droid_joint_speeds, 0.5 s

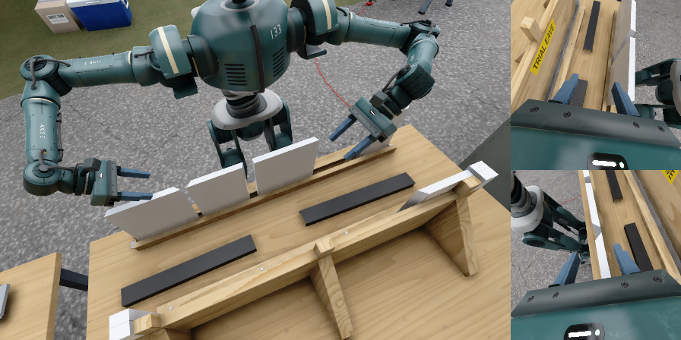R joints 68 106 -80 105 -37 82 -99, 285 -398 284, 0 76 -65, 100 -1 -1, 62. L joints 68 63 -65 117 -65 62 -45, 401 124 310, 1 -74 -67, -100 0 -2, 62. Torso joints 441. Base. Camera 716 -199 803, -56 14 -82, 36 93 -8

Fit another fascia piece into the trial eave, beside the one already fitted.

[0.00, 0.00, 0.00, 0.00, 0.00, 0.00, 0.00, 0.43, 0.00, 0.00, 0.00, 0.00, 0.00, 0.00, 0.00, 0.43, 0.000, 0.000, -0.070, -0.001]
